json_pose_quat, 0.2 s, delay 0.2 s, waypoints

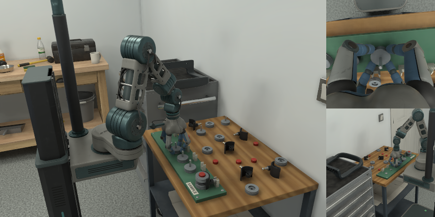R 356 -13 36, 6 0 -100, 76 65 5, 43, tips 0 -32 156, 31 0 156, 0 31 157, -31 0 156. Base. Camera -38 -1086 714, 28 88 -39, 95 -31 -3
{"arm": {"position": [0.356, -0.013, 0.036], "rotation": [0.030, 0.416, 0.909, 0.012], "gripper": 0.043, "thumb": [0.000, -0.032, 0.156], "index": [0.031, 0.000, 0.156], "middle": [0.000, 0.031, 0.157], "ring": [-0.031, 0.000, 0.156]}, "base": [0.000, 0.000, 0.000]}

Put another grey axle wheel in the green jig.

{"arm": {"gripper": 0.050, "thumb": [0.000, -0.036, 0.156], "index": [0.036, 0.000, 0.156], "middle": [0.000, 0.035, 0.157], "ring": [-0.036, 0.000, 0.156]}}
